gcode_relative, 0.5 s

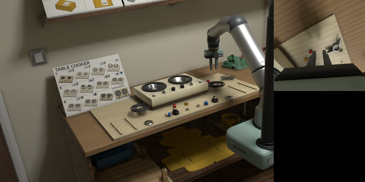R 629 -166 100, 0 0 -100, -39 -92 0, 22. Base. Camera -776 1033 690, 85 -38 -36, -45 -89 -11

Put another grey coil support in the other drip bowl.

G91 G1 X-16.7 Y-82.7 Z-18.4 A0.0 B-0.2 C-10.2 S22.2
